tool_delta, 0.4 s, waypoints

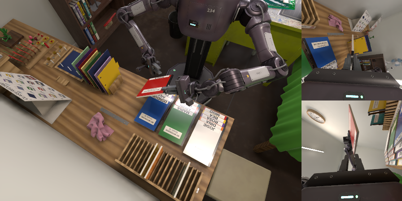R -14 805 580, 40 -51 -76, 17 86 -49, 20. L 14 677 375, -86 44 25, -24 -78 57, 6. Base. Camera 950, -7 90 43, 100 8 0

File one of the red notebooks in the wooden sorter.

R475537466476508500500 L514494500524520512494 B500500500
